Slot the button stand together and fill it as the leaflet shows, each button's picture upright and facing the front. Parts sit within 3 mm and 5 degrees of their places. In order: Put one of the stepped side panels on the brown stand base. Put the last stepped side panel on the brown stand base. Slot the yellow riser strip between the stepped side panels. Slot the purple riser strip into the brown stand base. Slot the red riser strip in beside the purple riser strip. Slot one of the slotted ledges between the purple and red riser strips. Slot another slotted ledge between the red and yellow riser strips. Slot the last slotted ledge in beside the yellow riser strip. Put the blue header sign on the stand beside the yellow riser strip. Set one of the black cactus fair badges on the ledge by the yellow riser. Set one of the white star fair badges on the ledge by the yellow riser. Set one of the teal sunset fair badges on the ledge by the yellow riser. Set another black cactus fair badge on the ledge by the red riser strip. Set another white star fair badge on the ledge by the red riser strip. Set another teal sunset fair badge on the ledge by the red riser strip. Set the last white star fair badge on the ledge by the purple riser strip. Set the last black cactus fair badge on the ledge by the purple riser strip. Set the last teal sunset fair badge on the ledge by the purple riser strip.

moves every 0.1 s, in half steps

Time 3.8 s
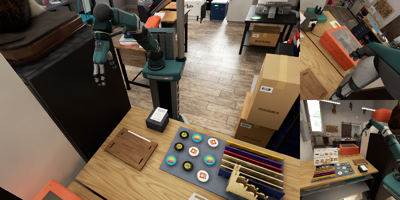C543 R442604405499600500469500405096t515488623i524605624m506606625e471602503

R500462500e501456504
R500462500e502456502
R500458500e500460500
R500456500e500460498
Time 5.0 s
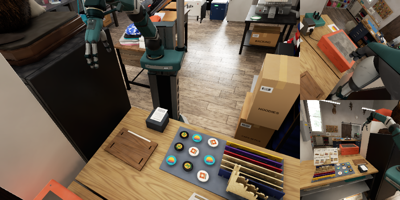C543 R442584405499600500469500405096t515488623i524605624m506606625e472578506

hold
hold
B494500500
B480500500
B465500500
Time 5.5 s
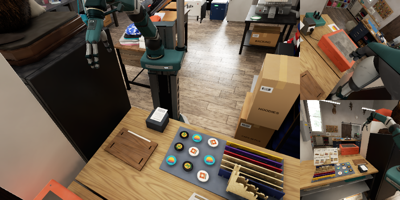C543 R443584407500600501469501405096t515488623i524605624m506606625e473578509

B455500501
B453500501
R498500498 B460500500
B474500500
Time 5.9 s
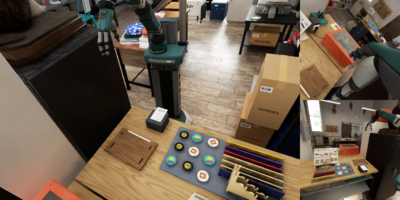C543 R450583428499600500469500405096t515488623i524605624m506606625e479578527

B490500502
B499500508
B501500519
R502500500 B501500532
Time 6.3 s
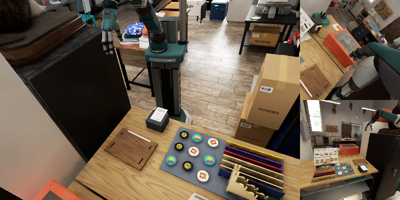C543 R454584427500600500472500404096t515488623i524605624m506606625e481578529

R505496505 B500500543
R504498501 B500500553
B500500561
B500500567
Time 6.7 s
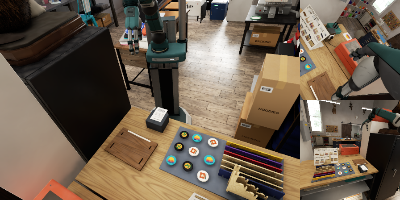C543 R481584423500600500487500401096t515488623i524605624m506606625e492578527

R502500502 B500500573
B500500576
B500500576
B500500575
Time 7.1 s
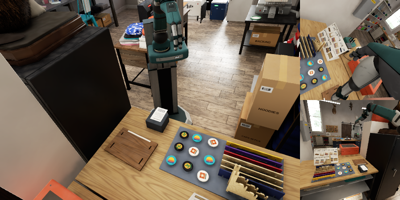C543 R520584423499600500510500401096t515488623i524605624m506606625e507578527

B500500572
B500500566
B500500559
B500500551
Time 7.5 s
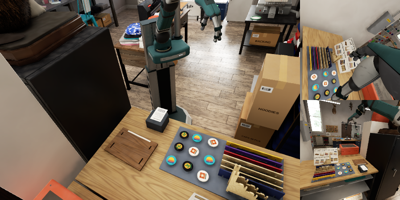C543 R555584431499600500530500405096t515488623i524605624m506606625e520578529

B500500542
R498500498 B500500531
B500500518
B501500507
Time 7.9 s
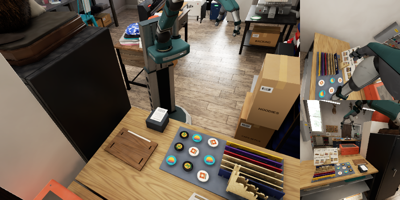C543 R570584437499600500540500408096t515488623i524605624m506606625e526578531

R496498499 B507500505
B518500509
B531500516
R505506493 B542501523
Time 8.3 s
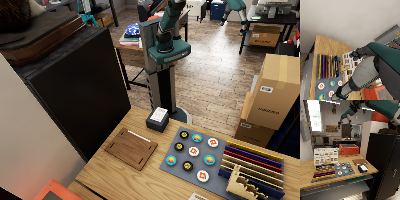C543 R577583432500600499542500409096t515488623i524605624m506606625e531578525

R505504495 B550501529
B556502531
R502500500 B561502534
B564502535
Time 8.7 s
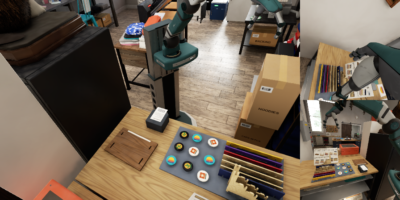C543 R603583419500600500551500414096t515488623i524605624m506606625e548578507

B563502535
B560502533
B555502530
B547501526
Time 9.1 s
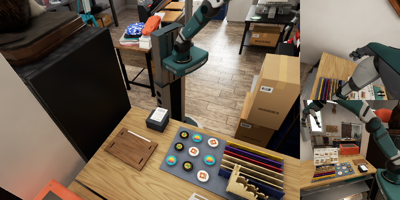C543 R633584406499600500559500420096t515488623i524605624m506606625e569578488

B538501520
B527501515
R495496503 B515500508
hold
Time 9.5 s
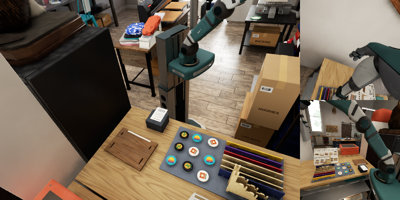C543 R648584401499600500563500422096t515488623i524605624m506606625e579578480

hold
hold
hold
hold
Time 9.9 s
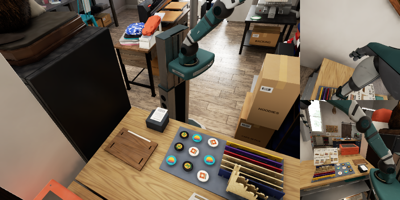C543 R647583401499600500563500422096t515488623i524605624m506606625e579578480

hold
hold
R467524492504508501500
R432550481506516501500
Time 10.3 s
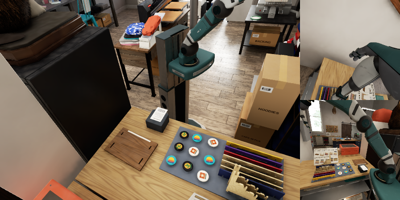C543 R645586400499600501561501421096t515488623i524605624m506606625e576576482

R416558481506520501500
R416558481508520501500
R420558479508520501500
R421558477508520501500
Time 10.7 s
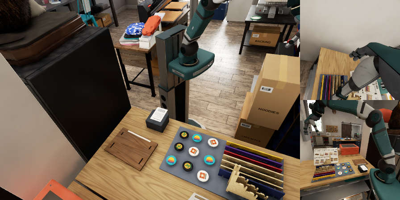C543 R627599396499600507548506413096t515488623i524605624m506606625e566569490

R417556479508522501500
R415558478506522499500
R417558479506522501500
R417558479508520501500
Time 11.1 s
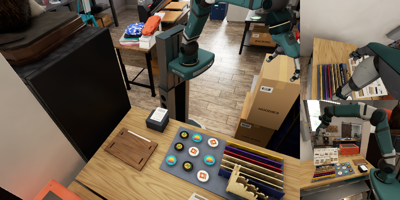C543 R609612392501599512533511406096t515488623i524605624m506606625e559567492

R415558478508522501500
R415558478506522499500
R417558479506522499500
R417558479508522499500
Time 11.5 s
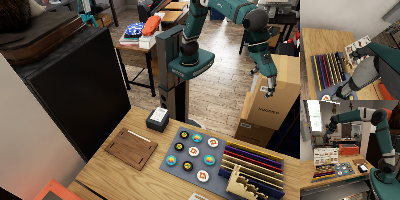C543 R592625388504598517517516403096t515488623i524605624m506606625e556567492

R415558478508522499500
R415558478506522499500
R414558480506522499500
R414558480506522499500
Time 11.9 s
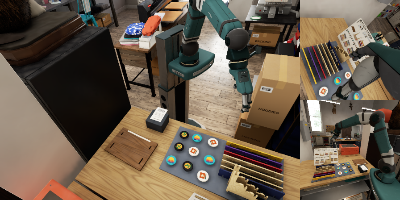C543 R574638384508597522500522402096t515488623i524605624m506606625e552568487

R416558481506522499500
R416560481506522499500
R414558480506522499500
R418556481506522499500
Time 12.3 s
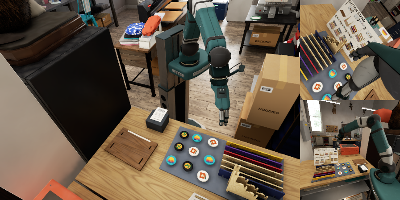C543 R557651380513596525484527405096t515488623i524605624m506606625e548571481

R432546485504518499500
R449532491502512498500
R472516495502506500500
hold
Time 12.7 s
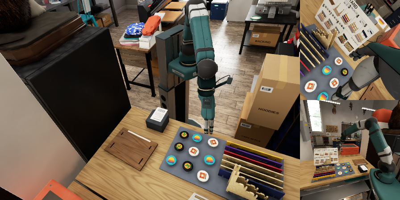C543 R546658378517595527475530408096t515488623i524605624m506606625e545574476

hold
hold
hold
R512510466494506497500t500505501i500493501m500494500
R527520432491512494500t500511501i500485501m500488500
